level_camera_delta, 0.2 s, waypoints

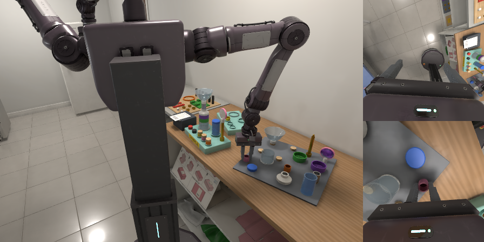R 283 630 862, 0 100 0, -100 0 5, 26. L -452 156 1167, 0 100 0, 99 0 12, 110. Base. Camera 662, -2 44 90, 100 5 0

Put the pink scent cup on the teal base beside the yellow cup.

R501487502500500500474 L500500500500500500500 B500500500
